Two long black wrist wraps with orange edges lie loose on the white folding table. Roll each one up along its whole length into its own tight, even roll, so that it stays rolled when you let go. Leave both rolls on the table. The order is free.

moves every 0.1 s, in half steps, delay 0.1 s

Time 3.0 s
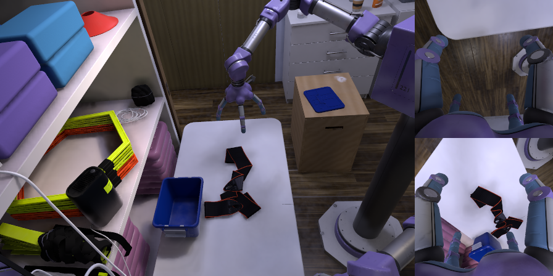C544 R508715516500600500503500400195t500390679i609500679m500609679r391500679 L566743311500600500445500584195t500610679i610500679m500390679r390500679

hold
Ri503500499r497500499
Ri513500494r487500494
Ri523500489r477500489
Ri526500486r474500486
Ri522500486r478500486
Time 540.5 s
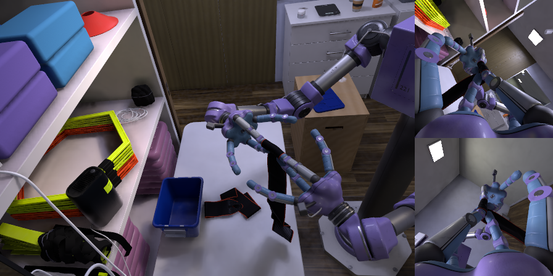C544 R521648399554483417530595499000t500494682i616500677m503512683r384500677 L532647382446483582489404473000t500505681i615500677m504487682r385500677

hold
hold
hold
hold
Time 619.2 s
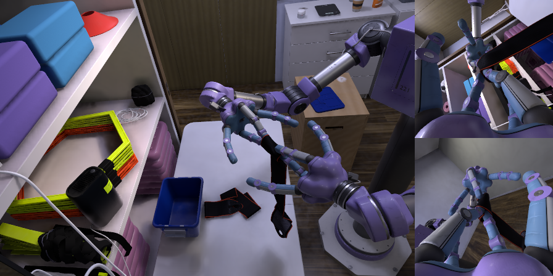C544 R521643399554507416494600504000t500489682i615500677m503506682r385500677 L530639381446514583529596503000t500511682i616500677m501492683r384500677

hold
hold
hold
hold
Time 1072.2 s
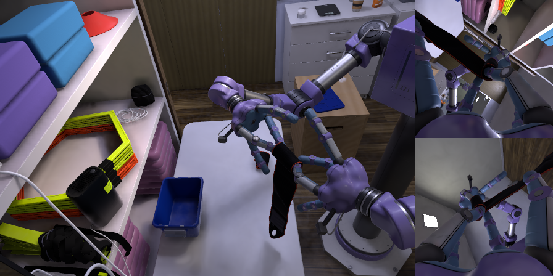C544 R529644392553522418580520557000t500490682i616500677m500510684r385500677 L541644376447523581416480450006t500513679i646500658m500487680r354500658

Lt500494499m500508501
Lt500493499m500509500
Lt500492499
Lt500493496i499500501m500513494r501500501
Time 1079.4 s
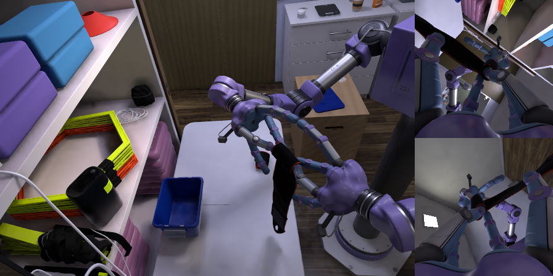C544 R529644392553522418580520557000t500490682i616500677m500510684r385500677 L540645375447523581416480450000t500511681i616500677m500491683r385500677

hold
R500496500513504481500 L500496500513494481500
R502494500525510460500 L500492500525490460500
R502490498538516443500 L498488500538484443500
R500490496547518430500 L496486500547480430500
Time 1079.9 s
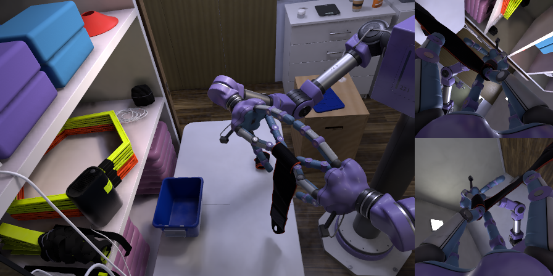C544 R529644392553522418582509556000t500490682i616500677m500510684r385500677 L540644375447523581416491447000t500511681i616500677m501491683r385500677

R496488496550520416500 L494486498558480423500
R494492494547520406500 L494488496568480420500
R492494495547520404500 L492492495570480418500
R489494493549516410500 L489492493564482419500
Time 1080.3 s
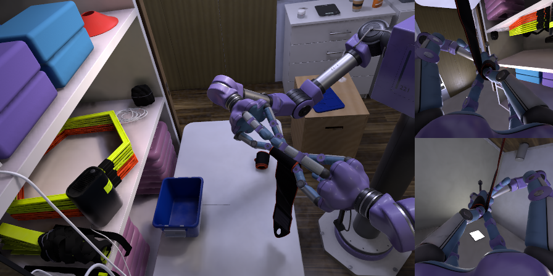C544 R529641391554520418576447537000t500491681i616500677m501510684r385500677 L539641374447520582435552445000t500510681i616500677m501491683r385500677

R489494493551514414500 L487492493558484419500
R489496491554514416500 L487494493556486419500
R489498491554514418500 L487500491556486417500
R487500493554514418500 L487502491554486418500
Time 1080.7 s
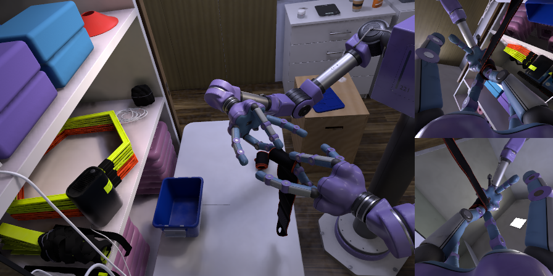C544 R526640389554514417519402496000t500491681i616500677m501510684r385500677 L537639373446514583495598480000t500510681i616500677m502491683r385500677

R487504493556514419500 L487504491554484418500
R489504493556516423500 L487506493548484418500
R491504493558516427500 L489506493544484418500
R492508495559516429500 L492506495542484418500
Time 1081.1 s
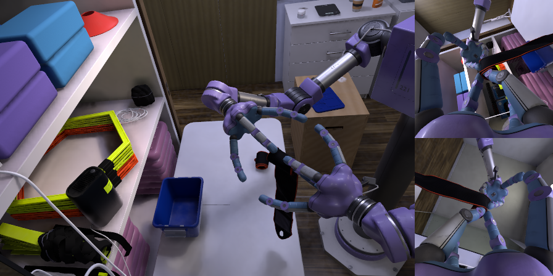C544 R524641388554515417461418459000t500491681i616500677m502510684r385500677 L534640371446516583553582520000t500510681i616500677m502491683r385500677

R494510496557518429500 L494510496542482418500
R496510498556520427500 L496512496544480420500
R496512500556520423500 L498512496548478420500
R498514500554520420500 L500516498552478420500
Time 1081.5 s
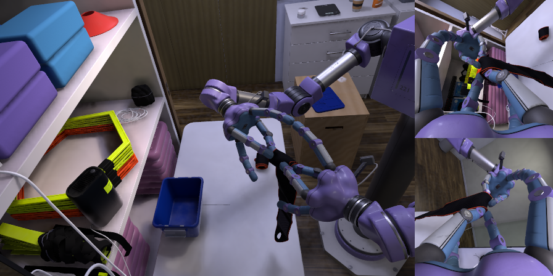C544 R522643387553521418423472443000t500491681i616500677m502510684r385500677 L532642370446522581583529547000t500510681i616500677m503491683r385500677

R500516502554522418500 L502516500556478419500
R502514504552522416500 L506516502558478419500
R504514506549520410500 L508516501564480419500
R506516506547520404500 L508518503572480420500
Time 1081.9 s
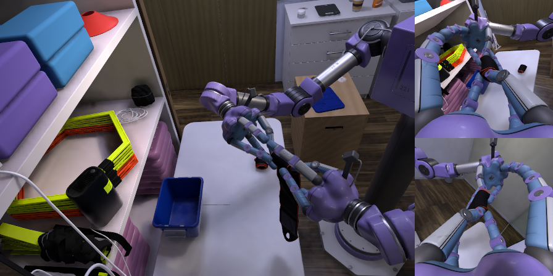C544 R522646387553521418419542458000t500491681i616500677m502510684r385500677 L533645370447522582571458557000t500510681i616500677m503491683r385500677

R509514507545518408500 L510514505566482423500
R511508509548514416500 L513508509556484423500
R511504507545512428500 L511502509547488430500
R508502505538510443500 L508502505540490443500
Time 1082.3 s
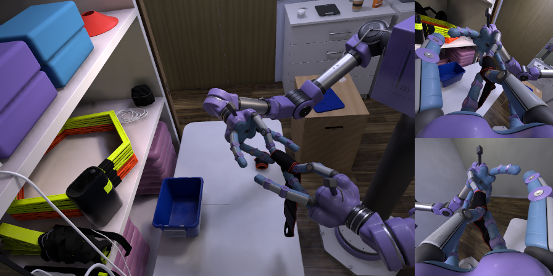C544 R524648389554514417463593491000t500491681i616500677m502510684r385500677 L535648371446514583523408531000t500510681i616500677m504491683r385500677

R506502504525506462500 L506502504527494462500
R502500502511502483500 L504502502513498483500
R500500500504500496500
hold
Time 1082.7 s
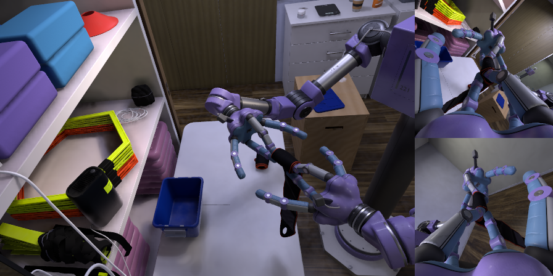C544 R525648389554514417492599511000t500491681i616500677m502510684r385500677 L536648372446514583493401512000t500510681i616500677m504491683r385500677

hold
L500498500500500498500
hold
hold
